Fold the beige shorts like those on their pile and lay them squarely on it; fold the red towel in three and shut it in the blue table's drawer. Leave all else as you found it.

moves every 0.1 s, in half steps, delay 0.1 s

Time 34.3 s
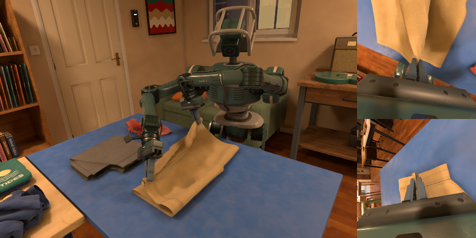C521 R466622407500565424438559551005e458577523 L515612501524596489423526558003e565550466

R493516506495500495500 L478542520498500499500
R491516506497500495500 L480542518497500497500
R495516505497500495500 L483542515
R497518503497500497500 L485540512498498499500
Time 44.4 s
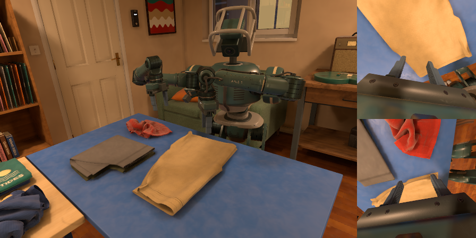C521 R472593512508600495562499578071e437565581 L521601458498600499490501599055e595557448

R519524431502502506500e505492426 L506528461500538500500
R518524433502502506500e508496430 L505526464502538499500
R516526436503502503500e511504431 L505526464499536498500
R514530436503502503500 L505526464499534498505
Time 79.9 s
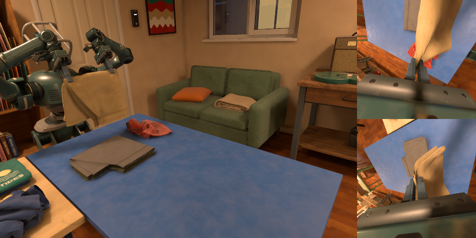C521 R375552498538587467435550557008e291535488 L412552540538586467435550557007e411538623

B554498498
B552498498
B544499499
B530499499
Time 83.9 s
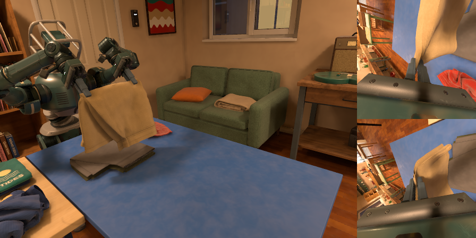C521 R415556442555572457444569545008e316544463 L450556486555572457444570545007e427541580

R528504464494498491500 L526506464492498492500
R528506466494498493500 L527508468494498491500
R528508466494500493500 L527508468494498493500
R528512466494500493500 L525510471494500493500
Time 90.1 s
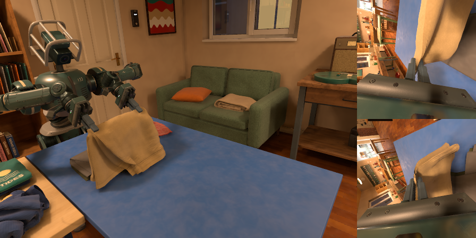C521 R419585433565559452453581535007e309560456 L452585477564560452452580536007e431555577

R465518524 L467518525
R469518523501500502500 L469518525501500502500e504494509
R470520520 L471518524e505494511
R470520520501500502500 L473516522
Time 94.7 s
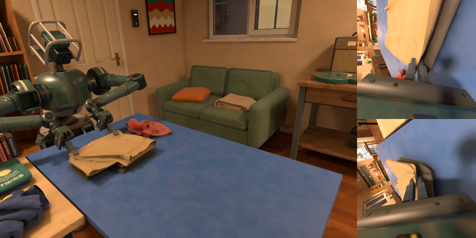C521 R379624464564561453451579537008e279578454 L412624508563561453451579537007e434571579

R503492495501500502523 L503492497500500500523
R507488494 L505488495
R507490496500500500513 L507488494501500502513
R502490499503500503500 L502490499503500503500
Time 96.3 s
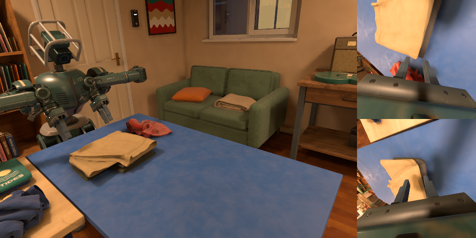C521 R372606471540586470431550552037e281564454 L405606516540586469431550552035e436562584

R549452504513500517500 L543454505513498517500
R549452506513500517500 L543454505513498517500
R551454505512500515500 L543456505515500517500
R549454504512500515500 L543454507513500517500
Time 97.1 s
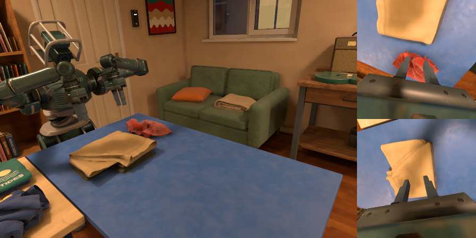C521 R393586473516598488421519558037e312551460 L423586519516598488422520559035e438553594

R550452501513500517500 L543452507514500515500e484462496
R548452502513500517500e577466556 L541452506514498515500e481458491
R546454502510500514500e571460564 L538456504512498515500e478458487
R529472501506500507500e543474545 L524472504507500511500e485472491
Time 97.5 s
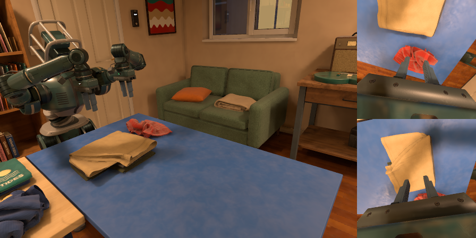C521 R404576473502600499419503559037e329545470 L433576520503600498420504559035e434544593

hold
R499500496500502500500
hold
hold
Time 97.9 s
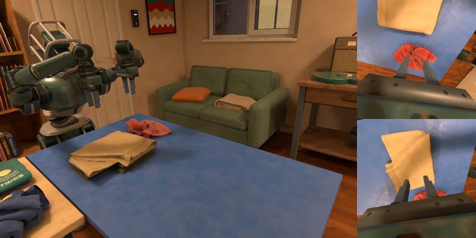C521 R406574473500600500420500560037e335541475 L435574520500600500420500560035e432541592

R513512493497500495495
R526524483491500490491
R536534478490500486500
R540538477490500484495
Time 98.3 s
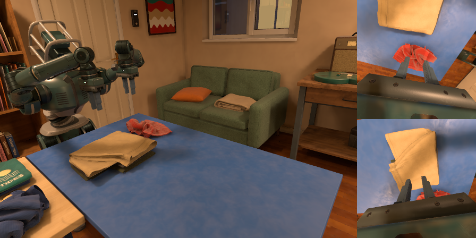C521 R410577471505600496420506559028e335543475 L435574520500600500420500560035e432541592

R543544474488500485500
R547546473485500483496
R551548472485500481500
R552548470486500479482
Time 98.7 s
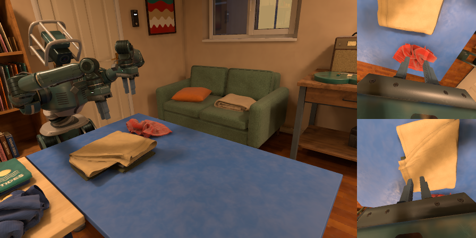C521 R420587466517598487421521558019e336547474 L435574521500600500420500560035e432541592

R552550470486500479500
R553548472484502479500
R551548472485500481500
R549546473487500481500
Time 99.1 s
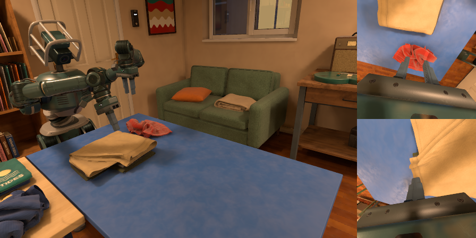C521 R431598460531592476426539555000e339553473 L435574520500600500420500560035e432541592

R544542472487500483500
R541540475488500485500
R536534480490500486500
R531528484491500488500
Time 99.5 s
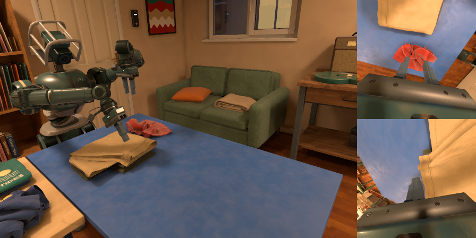C521 R439606454541586469431551551000e342559474 L435574520500600500420500560035e432541592

R518516489
R506504498499500496500
R500498500
hold
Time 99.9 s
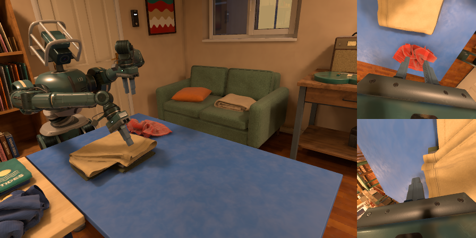C521 R444610452546582466434557549000e343562475 L435574521500600500420500560035e432541592

R500504500
R504530499
R507556496
R507562496
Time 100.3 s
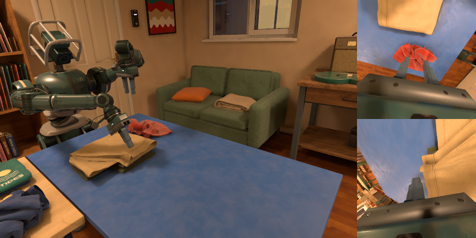C521 R444614452546582466434557549000e344564475 L435574521500600500420500560035e432541592

R503554497
R499540498 L500498500
R497528495
R492516492
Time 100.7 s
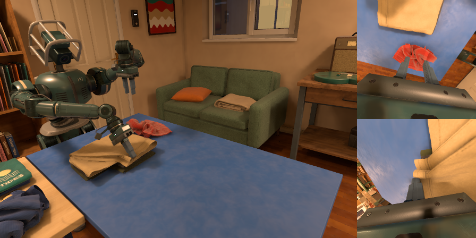C521 R445624452546582466434557549000e345570475 L435574520500600500420500560035e432541592

R488510487
R487504481
R487504481
R487502481
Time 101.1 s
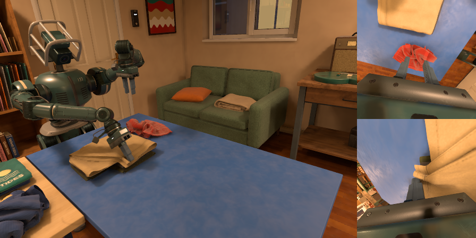C521 R443626449546582466434557549000e343571473 L435573520500600500420500560035e432541592

R485504481
R485504481
R487504481
R487506481
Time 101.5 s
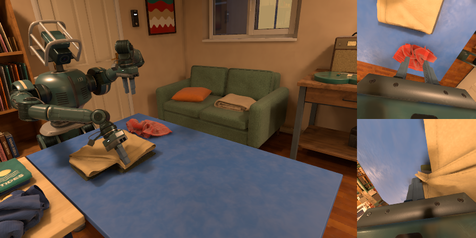C521 R439627444546582466435557549000e340571471 L435573520500600500420500560035e432541592

R487506481
R487504483
R488500487
R491492488
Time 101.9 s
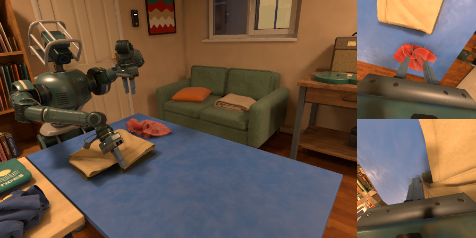C521 R436628441546582466434557549000e338571469 L435573520500600500420500560035e432541592

R494480491
R498460499
R503442505
R510428514
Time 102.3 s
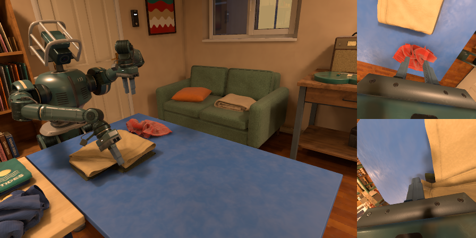C521 R435623439546582466434557549000e336569468 L435574520500600500420500560035e432541592

R519424524
R523424533
R524434535
R516460521
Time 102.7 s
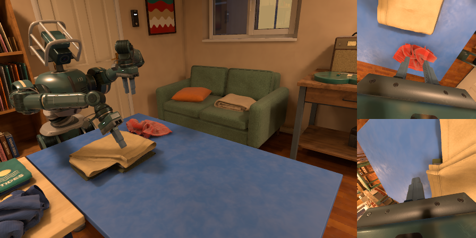C521 R439607444546582466434557549000e339562471 L435573520500600500420500560035e432541592

R506488507
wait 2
R500500500
hold
B495501500
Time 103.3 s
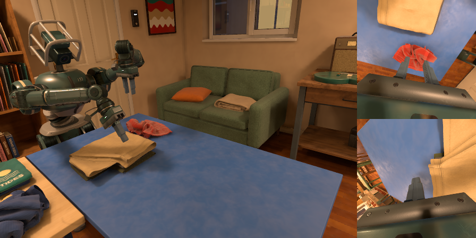C521 R441602447546582466434557549000e341560473 L435573520500600500420500560035e432541592

B483502499
B468504499
B456506499
B449508498
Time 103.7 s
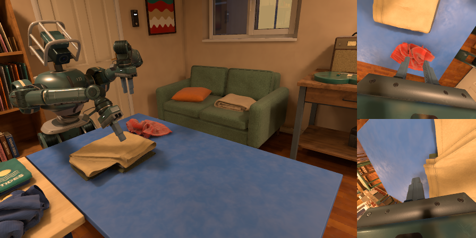C521 R436603451546582466434557549000e336560478 L430574525500600500420500560035e428541597

B450508498
B458506498
B472504499
B488502500
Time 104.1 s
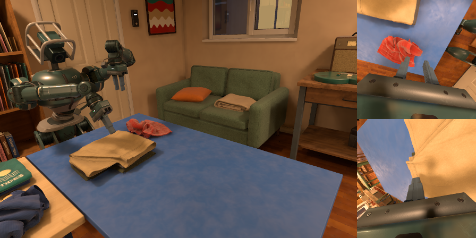C521 R423602466546582466435558549000e322560494 L417573540500600500420500560035e414541612

B499502500
B502504499
B500508499
B499512499
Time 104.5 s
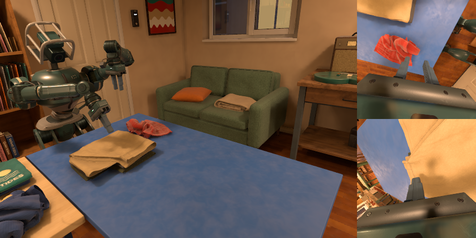C521 R420602470546582466435557550000e320560497 L414574544500600500420500560035e413541615

B498515498
B497518497
B496521497
B496525497
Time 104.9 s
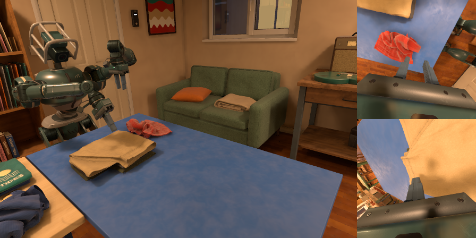C521 R423602474546582465435557550000e323560502 L418574548500600500421500561035e417541620

B497527496
B497529496
B496531496
B495533496
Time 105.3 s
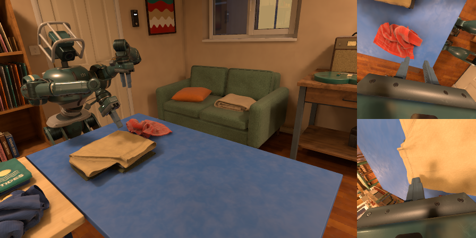C521 R428602482545582465436557551000e329560511 L424574556500600500421500562035e423541628

B495535495
B496537495
B496538495
B495538495
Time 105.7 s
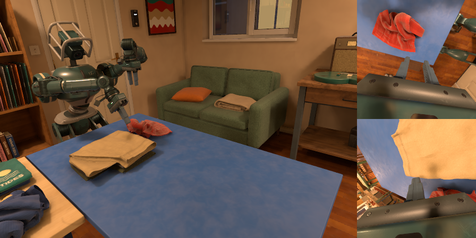C521 R435602493545582464437557552000e336560524 L432573567500600500422500563035e432541639

B495538494
B495539494
B495539495
B495539495
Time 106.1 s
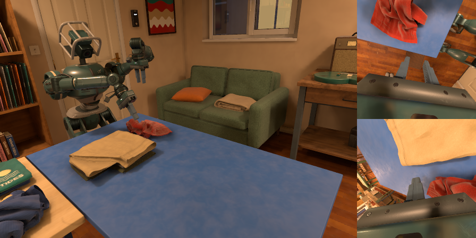C521 R443602505544582463437557553000e344560537 L441573579500600500423500564035e443541651

B495538495
B496537495
B496535495
B496533495
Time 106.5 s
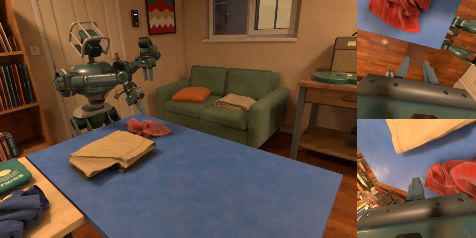C521 R450602515544582463438557554000e353560550 L449573590500600500424500565035e453541662

B496531496
B496530496
B496528496
B497525497
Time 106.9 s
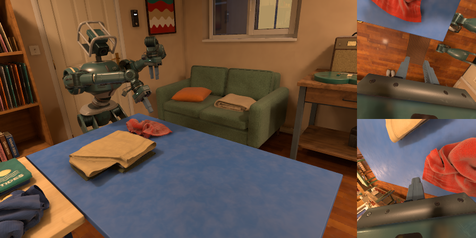C521 R458602526543582462439557555000e360560561 L458573600500600500425500566035e462541672

B497522497
B497519497
B498516498
B499512499
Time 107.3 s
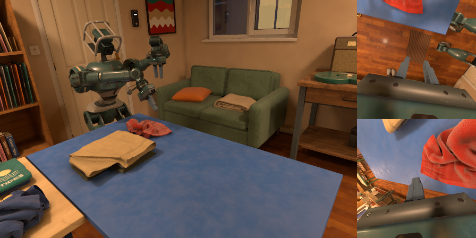C521 R463602533543582462439557555000e365560569 L464574607500600500426500567035e468541678

B499509499
B499506499
hold
B500501498
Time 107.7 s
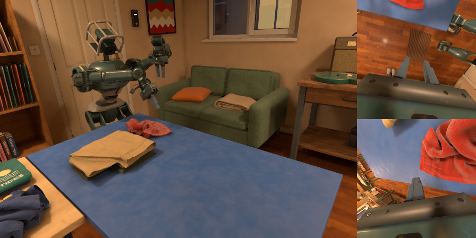C521 R465602536543582461440557555000e368560572 L466573610500600500426500567035e471541681

B500503495
B500506491
B500509487
B501512483
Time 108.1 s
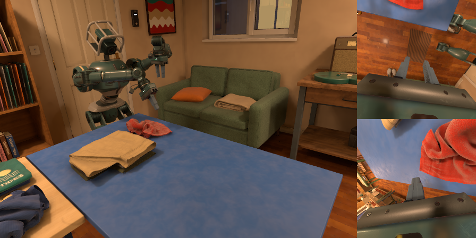C521 R464602535542582461440557556000e367560573 L466573610500600500427500568035e472541681

B501514480
B501516476
B501518472
B501521469
